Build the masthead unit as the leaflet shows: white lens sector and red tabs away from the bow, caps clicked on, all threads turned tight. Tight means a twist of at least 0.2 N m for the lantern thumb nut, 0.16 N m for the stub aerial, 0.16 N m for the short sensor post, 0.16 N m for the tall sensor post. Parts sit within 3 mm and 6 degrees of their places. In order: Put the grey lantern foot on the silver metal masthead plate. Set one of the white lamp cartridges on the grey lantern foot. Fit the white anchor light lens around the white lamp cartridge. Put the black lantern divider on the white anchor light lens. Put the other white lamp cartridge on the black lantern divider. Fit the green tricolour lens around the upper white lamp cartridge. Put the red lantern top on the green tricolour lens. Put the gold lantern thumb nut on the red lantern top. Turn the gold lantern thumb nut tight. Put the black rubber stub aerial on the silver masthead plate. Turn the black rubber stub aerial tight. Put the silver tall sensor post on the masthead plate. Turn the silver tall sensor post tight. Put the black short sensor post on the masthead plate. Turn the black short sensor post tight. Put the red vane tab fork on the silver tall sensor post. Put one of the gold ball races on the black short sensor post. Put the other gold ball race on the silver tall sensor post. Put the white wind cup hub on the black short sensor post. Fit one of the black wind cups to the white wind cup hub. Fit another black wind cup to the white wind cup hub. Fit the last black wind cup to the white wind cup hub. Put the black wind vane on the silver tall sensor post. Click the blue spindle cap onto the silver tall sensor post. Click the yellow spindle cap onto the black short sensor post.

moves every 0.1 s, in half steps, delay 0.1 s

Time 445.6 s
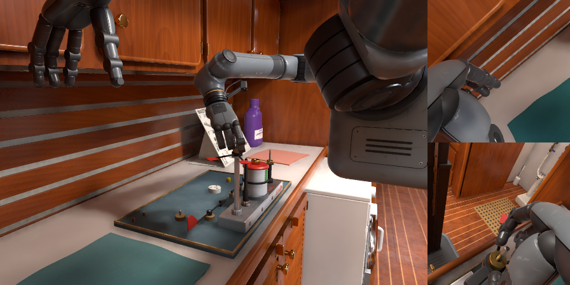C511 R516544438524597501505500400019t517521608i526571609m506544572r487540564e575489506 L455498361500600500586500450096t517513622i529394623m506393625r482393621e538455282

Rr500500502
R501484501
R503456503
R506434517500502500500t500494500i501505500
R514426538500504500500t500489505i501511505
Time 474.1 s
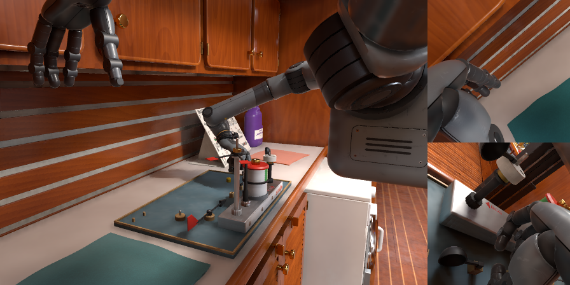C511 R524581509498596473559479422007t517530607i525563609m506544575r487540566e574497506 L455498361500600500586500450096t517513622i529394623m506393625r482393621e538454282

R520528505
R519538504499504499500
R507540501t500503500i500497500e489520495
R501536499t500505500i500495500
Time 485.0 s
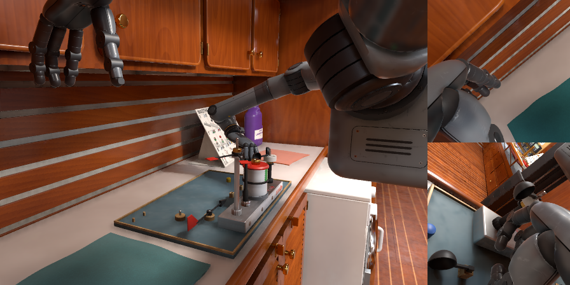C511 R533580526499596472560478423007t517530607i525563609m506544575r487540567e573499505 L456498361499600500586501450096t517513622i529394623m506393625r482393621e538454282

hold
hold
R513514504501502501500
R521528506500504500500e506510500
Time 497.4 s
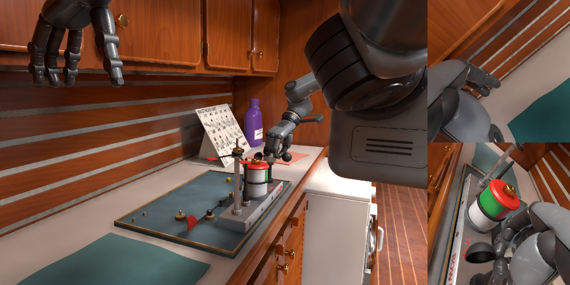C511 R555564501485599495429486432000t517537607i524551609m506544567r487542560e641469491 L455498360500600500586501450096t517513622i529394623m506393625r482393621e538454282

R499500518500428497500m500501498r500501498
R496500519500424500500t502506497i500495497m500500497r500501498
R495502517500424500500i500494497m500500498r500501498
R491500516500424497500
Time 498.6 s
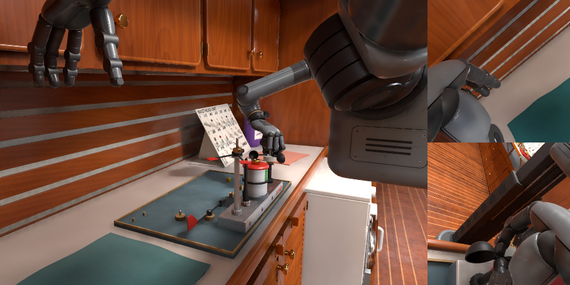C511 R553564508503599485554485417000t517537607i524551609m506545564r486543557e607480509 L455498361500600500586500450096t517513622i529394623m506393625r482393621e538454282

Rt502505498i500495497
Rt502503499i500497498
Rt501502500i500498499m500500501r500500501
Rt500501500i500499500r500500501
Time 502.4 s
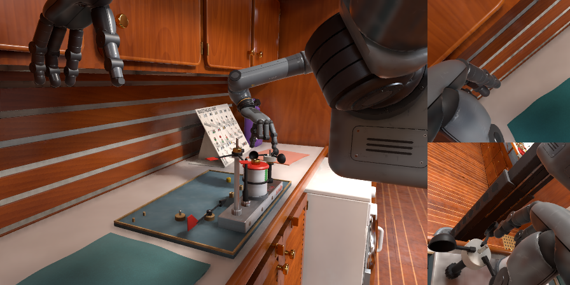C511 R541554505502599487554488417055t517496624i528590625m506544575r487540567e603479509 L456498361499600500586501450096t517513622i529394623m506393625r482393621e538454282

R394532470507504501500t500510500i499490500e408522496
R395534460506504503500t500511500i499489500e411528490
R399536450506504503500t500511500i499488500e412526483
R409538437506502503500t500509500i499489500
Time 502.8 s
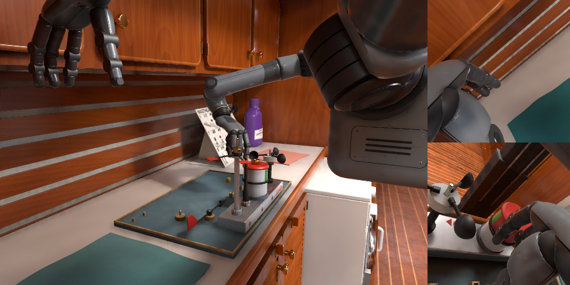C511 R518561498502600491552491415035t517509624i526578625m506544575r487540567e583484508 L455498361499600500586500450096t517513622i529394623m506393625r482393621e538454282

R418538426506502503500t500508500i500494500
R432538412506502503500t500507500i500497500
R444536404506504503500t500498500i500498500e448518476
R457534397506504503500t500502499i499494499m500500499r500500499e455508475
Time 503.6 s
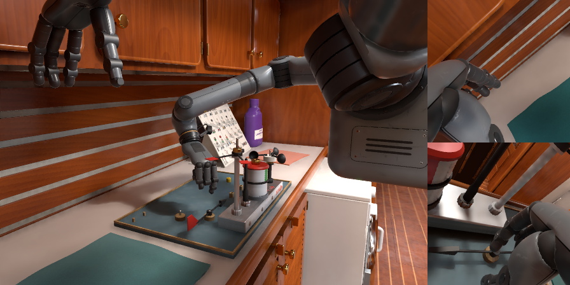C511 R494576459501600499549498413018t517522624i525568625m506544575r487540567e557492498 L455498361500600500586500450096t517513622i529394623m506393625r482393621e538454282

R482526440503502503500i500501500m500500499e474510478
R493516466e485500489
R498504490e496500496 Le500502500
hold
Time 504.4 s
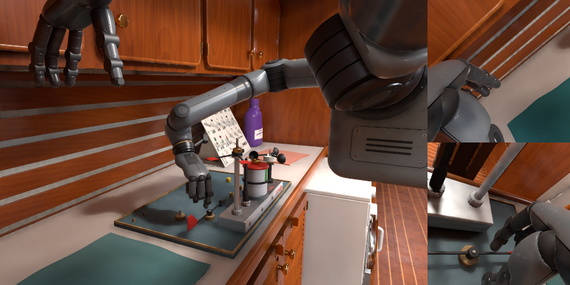C511 R491581448500600500548500412016t517524624i526569625m506544575r487540567e551495493 L455498361500600500586500450096t517513622i529394623m506393625r482393621e538454282

R534518502
R538528503499502499500t500505500i500495500
R524532503
R507526501t500505500i500495500
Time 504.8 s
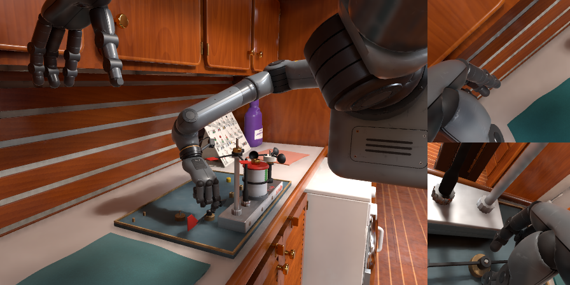C511 R497585449501600500547500412012t517526624i525567625m506544575r487540567e554496495 L455498361500600500586500450096t517513622i529394623m506393625r482393621e538454282

R500514500t500505500i500495500
R499504499t500504500i500495500
Rt500505500i500495500
Rt500505500i500495500
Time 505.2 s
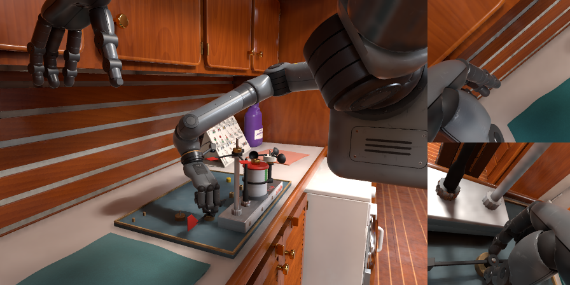C511 R497588449501600500547499412004t517532624i525561625m506544575r487540567e554498495 L455498361500600500586500450096t517513622i529394623m506393625r482393621e538454282

Rt500503499i500497499r500500499
Rt501507498i500492497m500500498r500500498
Rt502512496i499488495m500500497r500500497
Rt502513496i499488495m500500497r500500497
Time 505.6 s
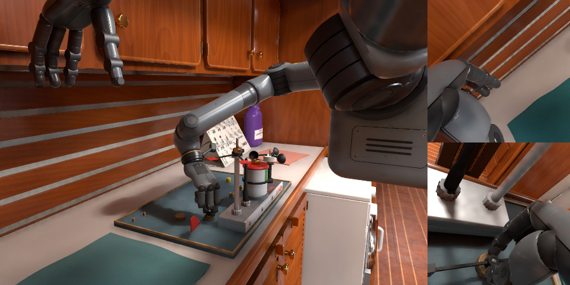C511 R497588449501600500547499412002t516533624i525559625m506544573r487540566e554498495 L455498361500600500586500450096t517513622i529394623m506393625r482393621e538454282

Rt502514496i499487495m500500497r500500497
R500500500m500500497r500500497
Rt503513496m500500497r500500497
Rt504513496m500500497r500500497
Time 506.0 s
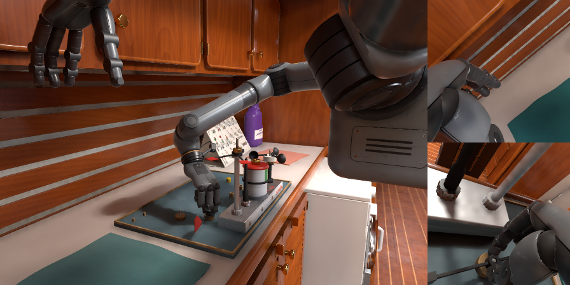C511 R497588449501600500547499412000t515534623i525558625m506544570r487540562e554498495 L455498361500600500586500450096t517513622i529394623m506393625r482393621e538454282

R500496500
R500490500m500500497r500501497
R500482500
R501476499e503482503
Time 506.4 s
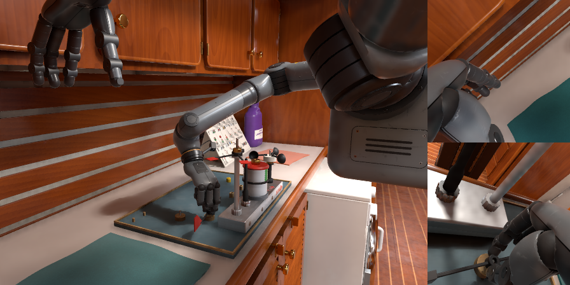C511 R497586449501600500547499412001t515534623i525558625m506544566r487541558e554498495 L455498361500600500586500450096t517513622i529394623m506393625r482393621e538454282

R500470500t504513496i499487495m500501498r500501499e503478503 Le500500500
R501462501e506478505
R509448508e516470512
R518428519e530456520
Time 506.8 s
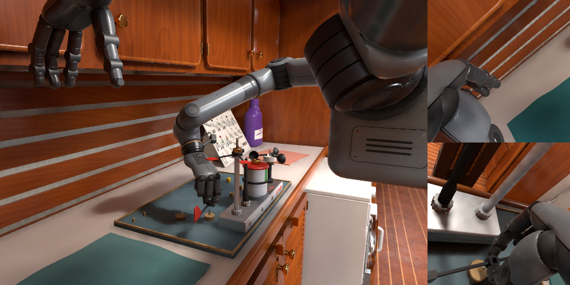C511 R497579449500600500547500412001t516534623i525558625m506545564r487542557e555494496 L455498361500600500586500450096t517513622i529394623m506393625r482393621e538454282

R535420536e548452528
R550418552e569454534
R563424562e579456533
R569428570e586456528
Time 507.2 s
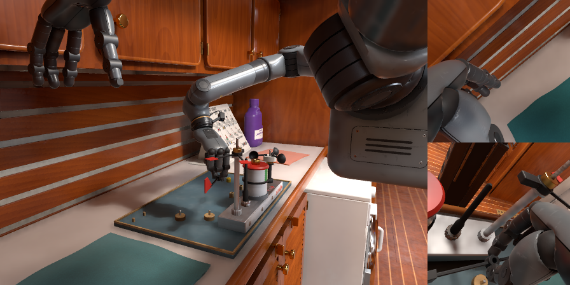C511 R505562457500600500547500412001t516534623i525558625m506545564r487542557e565484502 L455498360500600500586500450096t517513622i529394623m506393625r482393621e538454282

R569428561e586458520
R565416545e584460513
R550408508e562462504
R526408464501498499500e527464495
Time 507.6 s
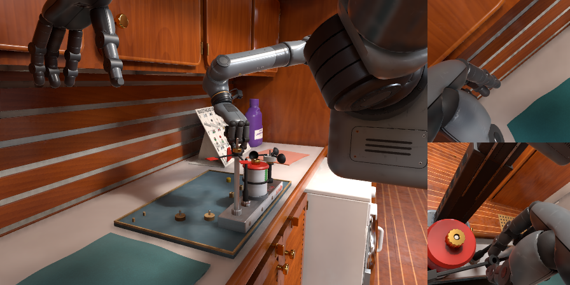C511 R520545469499600500547500412001t516534623i525558625m506545564r487542557e585475507 L455498361500600500586500450096t517513622i529394623m506393625r482393621e538455282

R500414429t505513496r500501499e491466489
R483424407e467470486
R476436403e454474482
R477446410e453478480
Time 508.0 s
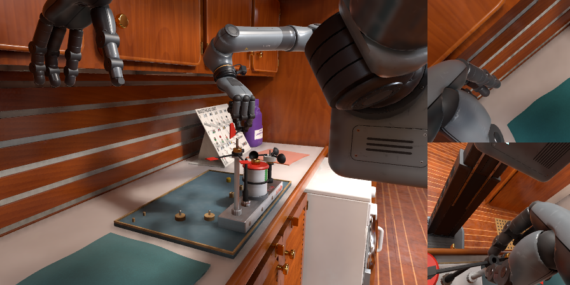C511 R519528453500600501548501412001t517534624i525558625m506545564r486543556e585467505 L455498361500600500586500450096t517513622i529394623m506393625r482393621e538454282

R482466426e457484482
R487494447e466494487
R493510469
hold
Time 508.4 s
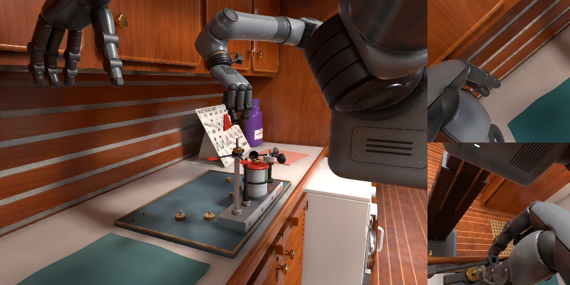C511 R516523439500600501548501412001t517534624i525558625m506545564r486543556e576464501 L455498360500600500586500450096t517513622i529394623m506393625r482393621e538454282

hold
hold
hold
R499508501499512501500
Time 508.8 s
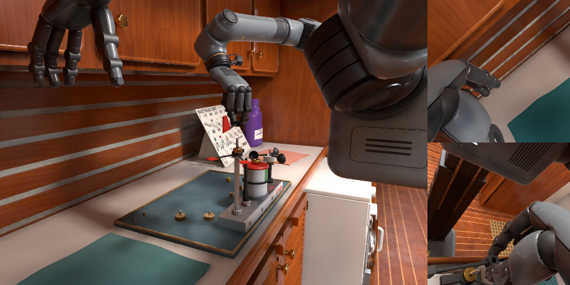C511 R516523438500600500548500412001t517534624i525558625m506545564r486543556e575464501 L455498361500600500586500450096t517513622i529394623m506393625r482393621e538454282

R497520503496522502500
R500530503497518500500
R501532501
R500520500
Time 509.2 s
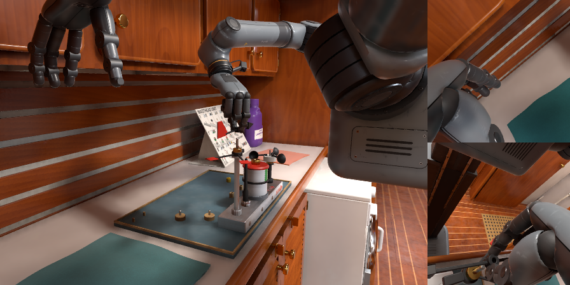C511 R516528438500600499538499407001t517534624i525558625m506545564r486543556e578466502 L455498361500600500586500450096t517513622i529394623m506393625r482393621e538454282

R499508499
hold
hold
hold
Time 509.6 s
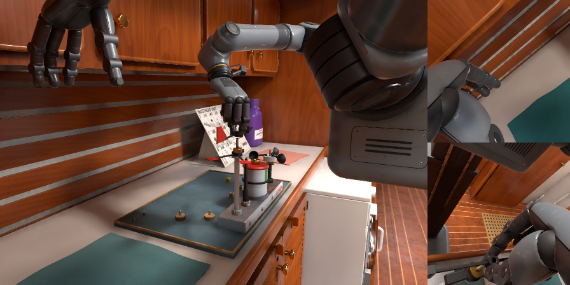C511 R515530438500600499538499407001t517534624i525558625m506545564r486543556e577467503 L455498360500600500586500450096t517513622i529394623m506393625r482393621e538454282

R501502501
R500504500
R500504500
R500504500
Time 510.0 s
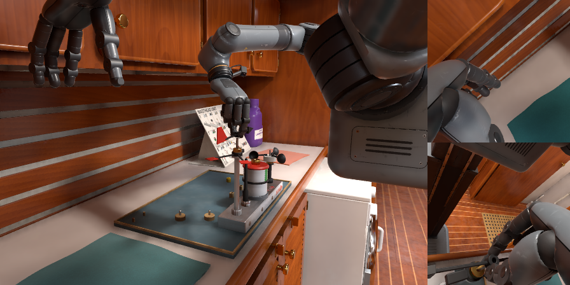C511 R515530438500600499538499407001t517534624i525558625m506545564r486543556e577467503 L455498361500600500586500450096t517513622i529394623m506393625r482393621e538454282

R500504500
R500504500
hold
R500504500
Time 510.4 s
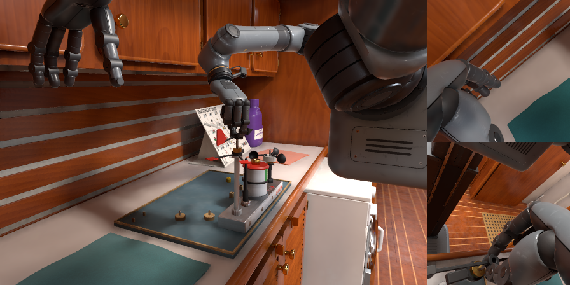C511 R515531438500600499538499407001t517534624i525558625m506545564r486543556e577467503 L455498361500600500586500450096t517513622i529394623m506393625r482393621e538454282

R500508500
R501510499
R501510499e499496499
R500512500
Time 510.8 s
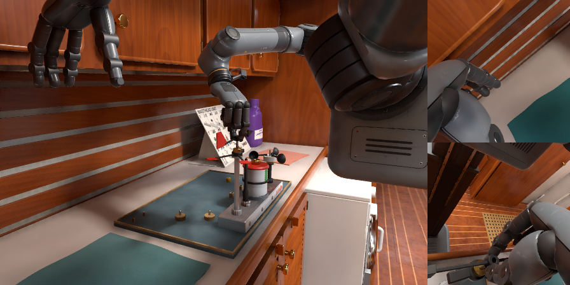C511 R515533438500600499538499407001t517534624i525558625m506545564r486543556e577468503 L455498361500600500586500450096t517513622i529394623m506393625r482393621e538454282

R500512500
R500512500
R500510500
R500510500
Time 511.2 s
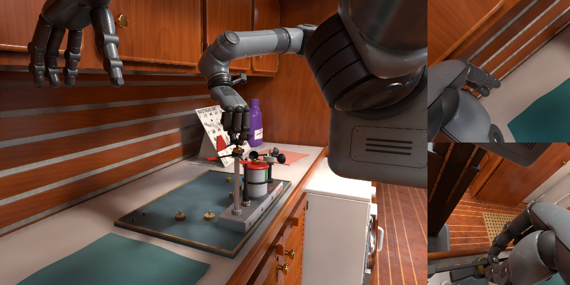C511 R515535438500600499538499407001t517534624i525558625m506545564r486543556e576468503 L455498361500600500586500450096t517513622i529394623m506393625r482393621e538454282

R501512499
R501512499
R500512500
hold
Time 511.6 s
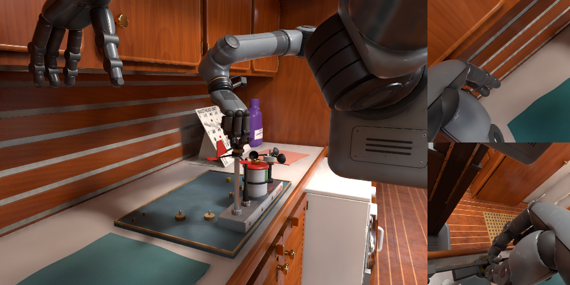C511 R515538438500600499538499407001t517534624i525558625m506545564r486543556e576469503 L455498361500600500586500450096t517513622i529394623m506393625r482393621e538454282

R500498500
hold
hold
hold
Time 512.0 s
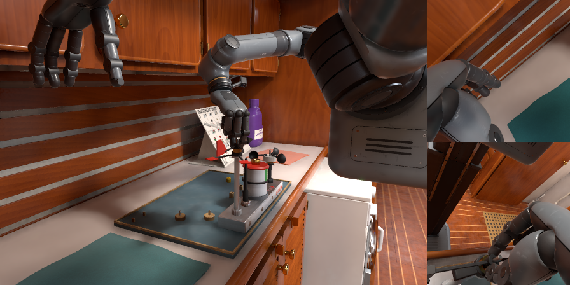C511 R515538438500600499538499407001t517534624i525558625m506545564r486543556e576469503 L455498361500600500586500450096t517513622i529394623m506393625r482393621e538454282

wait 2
Rt502508498i499492498
Rt501501500i500499500
Rt500499500i500501500
Rt500499500
Rt500498500i500502500
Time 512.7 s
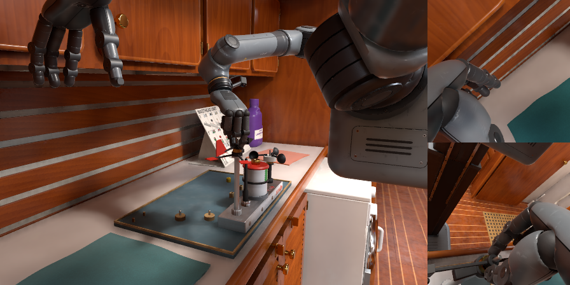C511 R515538438500600499538499407004t517532624i525560625m506545564r486543556e576469503 L455498361500600500586500450096t517513622i529394623m506393625r482393621e538454282

Rt500498500i500502500
Rt501493500i501507500m500499503r500499503
Rt500494500m500499507r500498506
Rm500499507r500497506
Rm500500506r500498506
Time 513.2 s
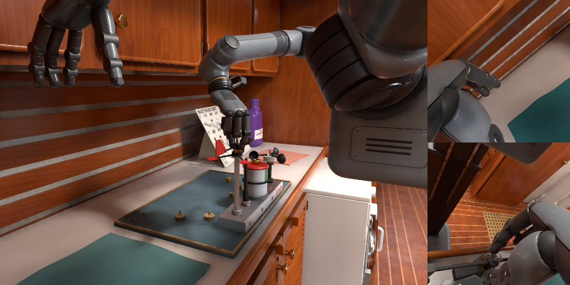C511 R515538438500600499538499407012t517526624i525566625m506544567r487542559e576469503 L455498361500600500586500450096t517513622i529394623m506393625r482393621e538454282

Rm500500504r500499505
Rm500500503
Rm500500502
hold
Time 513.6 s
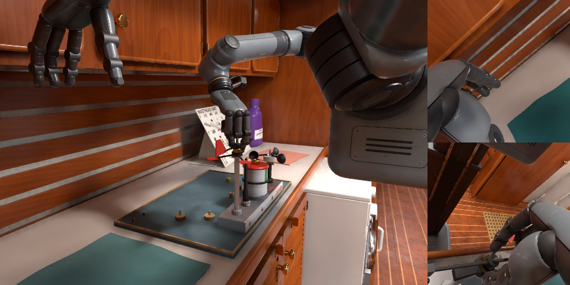C511 R515538438500600499538499407014t517525624i525568625m506544574r487540566e576469503 L455498361500600500586500450096t517513622i529394623m506393625r482393621e538454282

R500494500t500497500i500504500
R500476500t500491500i501509500
R500462500t500489500i501511500
R503458500
R501464501
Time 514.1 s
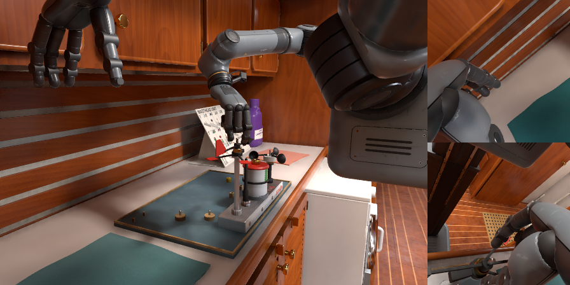C511 R515533438500600499538499407025t517518624i526576625m506544575r487540566e576468503 L455498361500600500586500450096t517513622i529394623m506393625r482393621e538454282

R500478500i500501500
hold
hold
hold
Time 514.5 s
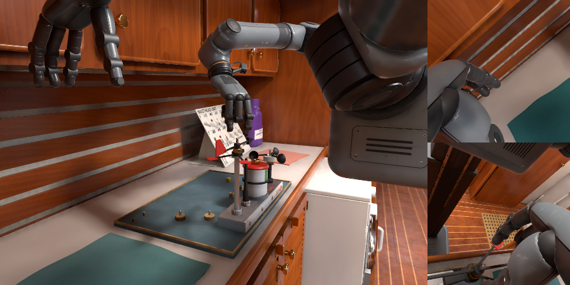C511 R515528438500600499538499407031t517513624i526579625m506544575r487540566e577466503 L455498361500600500586500450096t517513622i529394623m506393625r482393621e538454282

Ri500501500
Rt500495500i500506501
Rt500486500i501515501
Rt500479499i502520500
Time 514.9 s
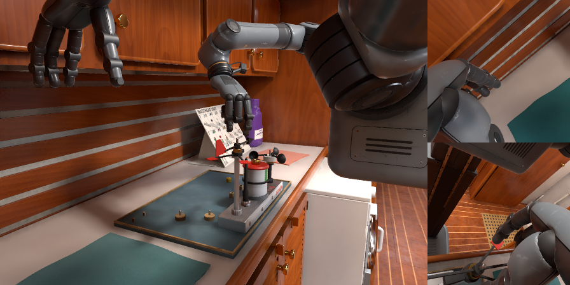C511 R515528438500600499538499407036t517511624i527583626m506544575r487540566e577467503 L455498361500600500586500450096t517513622i529394623m506393625r482393621e538454282

Rt501479498i502519498
hold
hold
hold
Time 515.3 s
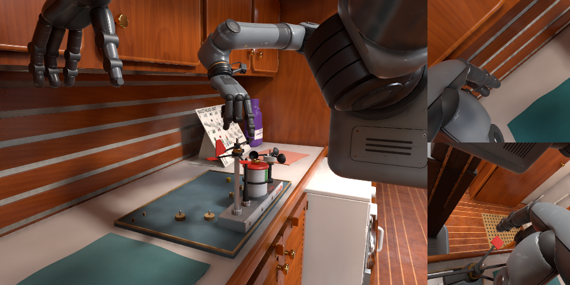C511 R515528438500600499538499407069t517488622i529604624m506544575r487540566e577467503 L455498361500600500586500450096t517513622i529394623m506393625r482393621e538454282

Rt500499500
R506498508500502500500t499504501i499491501
R518494531501508499500t500509502i499486502e537492507
R534496557501516496500t500514502i499485498e564494513
R549508582501522496500t500512501i499488493e588502517
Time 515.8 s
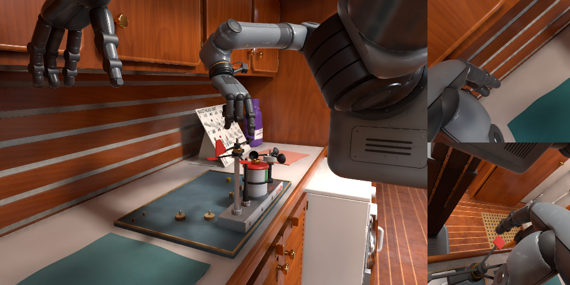C511 R517528441500600499536499407063t517491623i528596625m506544575r487540566e580466503 L455498360500600500586500450096t517513622i529394623m506393625r482393621e538454282

R560524597503524494500i500489487e600508514
R563530605503526494500i500489487e599512505
R560530608501526493500t500502495i499490491e596514500
R556530610501528493500t500507490i499490496e586512493
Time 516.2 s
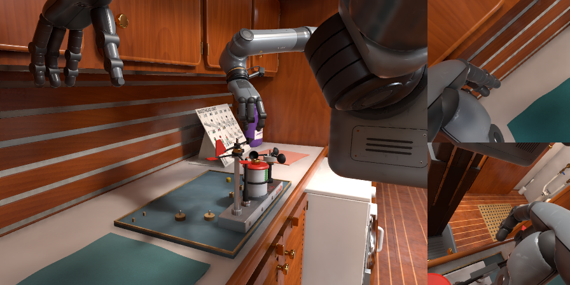C511 R529532460504600500518499402041t517503624i527579613m506544575r487540566e601467506 L456498361500600500586500450096t517513622i529394623m506393625r482393621e538454282

R550532610503528491500t500511484i499494499
R545532616503526491500t500510487i500495500
R537530619501526493500t500509493i500498500
R530530621501528493500t500510498
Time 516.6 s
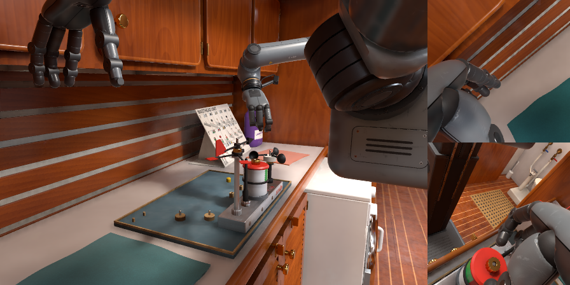C511 R540538484509600499498499400025t517515610i526569609m506544575r487540566e617470504 L455498360500600500586500450096t517513622i529394623m506393625r482393621e538454282

R522532622500528492500t500501499i500497499
R515534624500528492500t500499500i500499500
R511540620501526493500t500502500
R510554616501526493500i500501501e455518516
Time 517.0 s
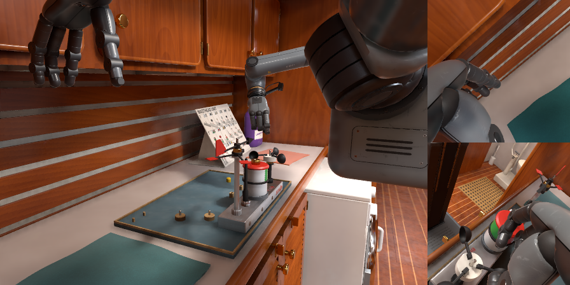C511 R546545510514599496477499403019t517520608i526567608m506544575r487540566e617473505 L455498361499600500586501450096t517513622i529394623m506393625r482393621e538454282

R508572603500526494500i500501500e445524517
R503590588500528494500i500501500
R501606566500528494500t500501500
R500614544500526494500t500501500
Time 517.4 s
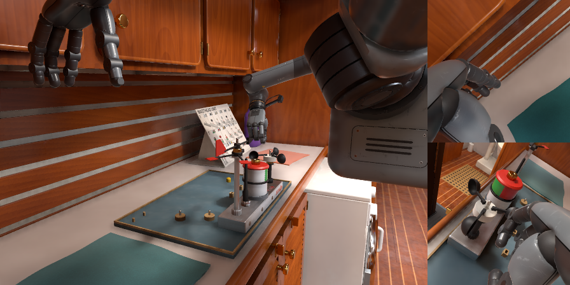C511 R548560533517598491458499409016t517523608i526568609m506544575r487540566e607479509 L455498361499600500586501450096t517513622i529394623m506393625r482393621e538454282

R498612526500524494500
R498596511500520497500
R497570503501514499500
R497536500501508499500
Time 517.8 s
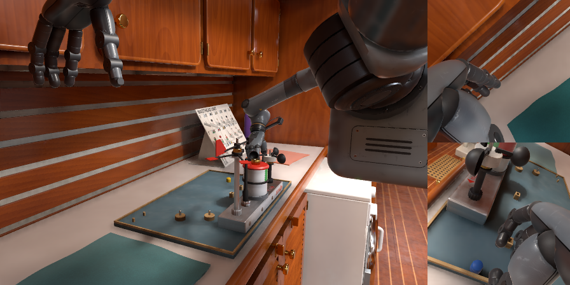C511 R548582539519597486442500418015t517524608i526568609m506544575r487540566e597492510 L455498361500600500586500450096t517513622i529394623m506393625r482393621e538454282

hold
R499500499
hold
hold
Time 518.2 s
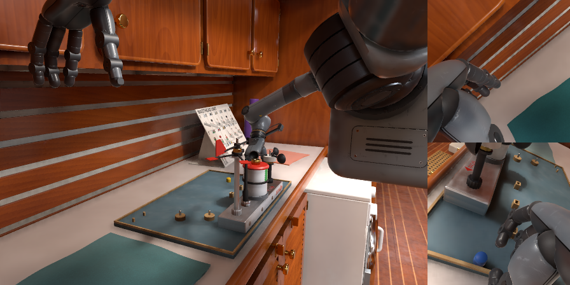C511 R548587539520597486439501420015t517524608i526568609m506544575r487540566e596495510 L455498361500600500586500450096t517513622i529394623m506393625r482393621e538454282

R499498499500486500500
R499494499500470500500
R497492497500456500500
R498492496500448500500
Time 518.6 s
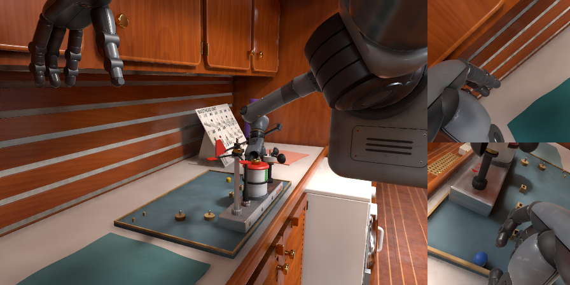C511 R548586539521597488448501414015t517524608i526568609m506544575r487540566e594495510 L456498361500600500586500450096t517513622i529394623m506393625r482393621e538454282

R500492492500444500500
R501492490500440500500
R501496487501440499500
R502500489501440499500e480492498
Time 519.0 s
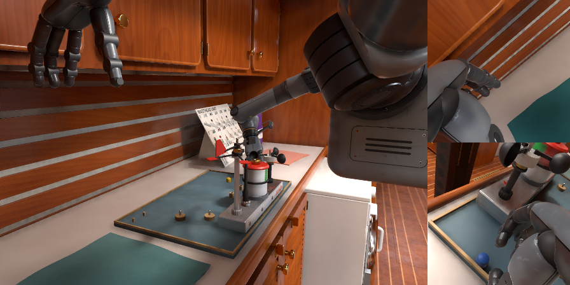C511 R548585538523597497487500401015t517524608i526568609m506544575r487540566e589496510 L455498361500600500586500450096t517513622i529394623m506393625r482393621e538454282

R504504487500440497500e483488498
R501502487499438499500
R502502489500440500500
R504504490501442499500
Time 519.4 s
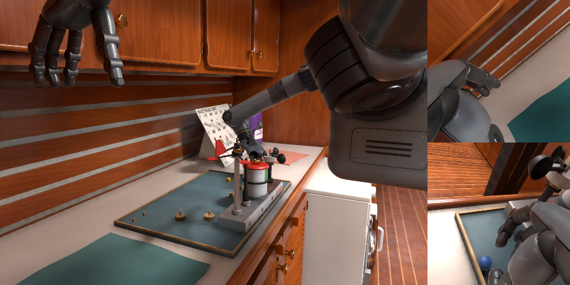C511 R548585536522597508532501405015t517524608i526568609m506544575r487540566e585495509 L455498361500600500586500450096t517513622i529394623m506393625r482393621e538455282

R504506490501442499500
R502506489500446500500
R501506493500454500500e503488500
R501506496500464500500
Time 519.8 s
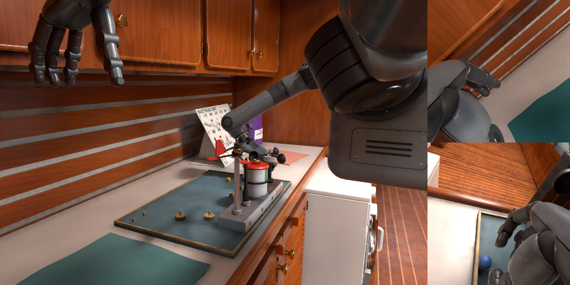C511 R549586534516597517568501427015t517524608i526568609m506544575r487540566e587493509 L455498361500600500586500450096t517513622i529394623m506393625r482393621e538455282

R500504497500480500500
hold
hold
hold
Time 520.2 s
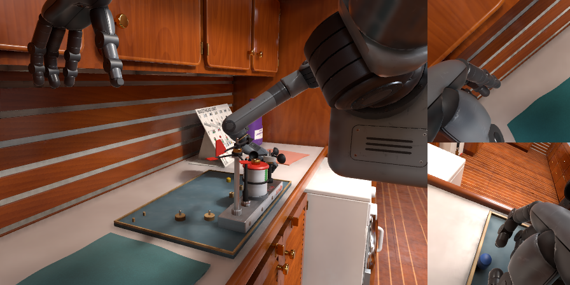C511 R549587534513597519580501440015t517524608i526568609m506544575r487540566e587492509 L455498361500600500586500450096t517513622i529394623m506393625r482393621e538454282

hold
R511516505
R520532511t500503500i500497500
R517538508500500497500t500505500i500495500
R506530503
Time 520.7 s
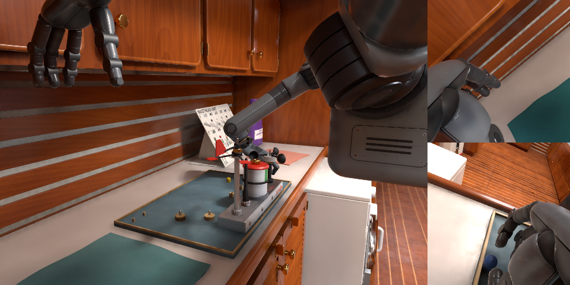C511 R551591535514597519579501439014t517525608i526568609m506544575r487540566e587493510 L455498360500600500586500450096t517513622i529394623m506393625r482393621e538454282

R501518499i500495500
Rt500502500i500495500
Ri500495500
Rt500502500i500495500
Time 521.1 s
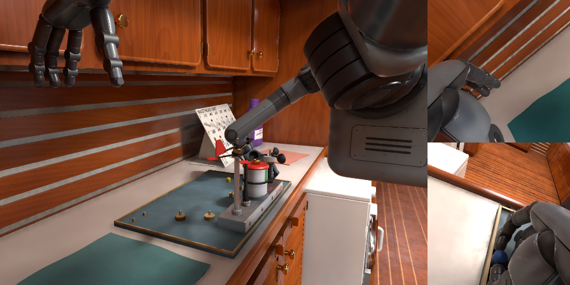C511 R552595535515597519579500439007t518529608i525561609m506544575r487540566e586496509 L455498361500600500586500450096t517513622i529394623m506393625r482393621e538454282

Rt500501499i500498499
Rt501505497i500496497m500500497r500500498
Rt501508496i499493495r500500497
Rm500500497
